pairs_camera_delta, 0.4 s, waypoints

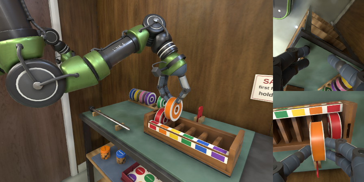R 128 25 473, 13 92 37, -69 -18 70, 18, tips 0 -18 145, 12 17 147, -12 17 147. L -328 -69 749, 27 93 24, 27 -31 91, 30, tips 0 24 146, 12 -23 147, -12 -23 147. Base. Camera 1155, 1 -97 -24

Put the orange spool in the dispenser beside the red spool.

R: position x=-1 y=+44 z=+11 rotation rx=+0.4 ry=+0.0 rz=-0.2 grip=-15 thumb thumb_x=+0 thumb_y=+8 thumb_z=-3 index index_x=+0 index_y=-8 index_z=-3 middle middle_x=+0 middle_y=-8 middle_z=-3 | L: position x=+0 y=+0 z=+0 grip=+1 thumb thumb_x=+0 thumb_y=+0 thumb_z=+0 index index_x=+0 index_y=+0 index_z=+0 middle middle_x=+0 middle_y=+0 middle_z=+0 | base forward=+0 left=+0 turn_left=+0.0
